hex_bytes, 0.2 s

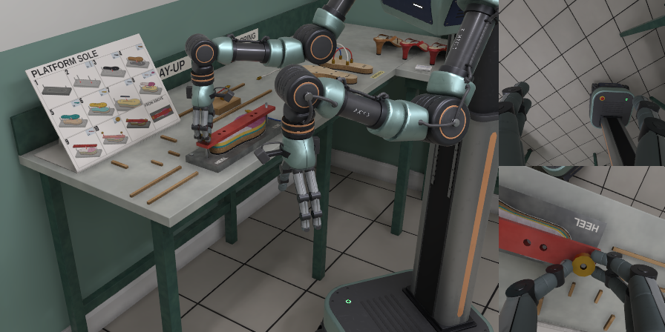R -129 692 1492, 0 100 0, -25 0 -97, 21, tips 0 -19 145, 12 19 146, -12 18 146. L 80 612 1000, 0 100 0, -31 0 95, 126, tips 0 75 145, 12 -74 147, -12 -74 147. Base. Camera 1584, -1 47 88, 100 2 0

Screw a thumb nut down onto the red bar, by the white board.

8008008007FC804D38F43800800800800800800800800800800800800800800800000800800800800800800800800800800800800
